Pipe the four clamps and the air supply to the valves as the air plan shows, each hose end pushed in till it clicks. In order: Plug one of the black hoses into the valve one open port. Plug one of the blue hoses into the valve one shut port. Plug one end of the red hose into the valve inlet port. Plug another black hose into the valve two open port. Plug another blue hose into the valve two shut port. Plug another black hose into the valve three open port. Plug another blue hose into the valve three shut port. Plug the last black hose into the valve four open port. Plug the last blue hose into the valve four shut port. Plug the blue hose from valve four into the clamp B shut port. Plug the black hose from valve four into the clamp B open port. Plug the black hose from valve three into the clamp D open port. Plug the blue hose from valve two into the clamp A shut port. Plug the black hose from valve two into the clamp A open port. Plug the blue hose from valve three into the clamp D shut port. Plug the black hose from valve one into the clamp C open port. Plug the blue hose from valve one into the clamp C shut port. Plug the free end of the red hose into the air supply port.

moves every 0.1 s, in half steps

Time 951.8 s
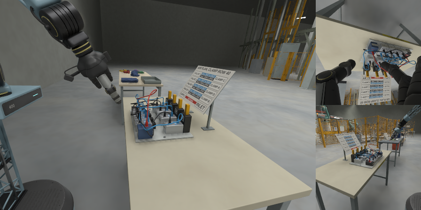C519 R455539391539586534449489585071t500452676i530624657m500546678r470625657e335414384

done
